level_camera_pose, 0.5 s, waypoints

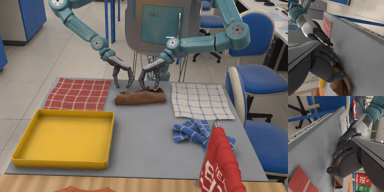R -68 660 1055, 5 79 -61, 100 -8 -3, 29, tips 15 25 125, 21 69 126, 4 69 125. L 58 660 1046, -3 79 -62, 100 2 -2, 30, tips 15 -24 124, 21 -69 125, 4 -69 125. Base. Camera 685, 3 56 83, 100 -5 0
R483665514505579439600492497029t500500500i500500500m500500500 L515665511497579438600502498030t500500500i500500500m500500500 B500500500

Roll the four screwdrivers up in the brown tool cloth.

R482663517505583445600492496029m500501500 L516663515498583445600502498030
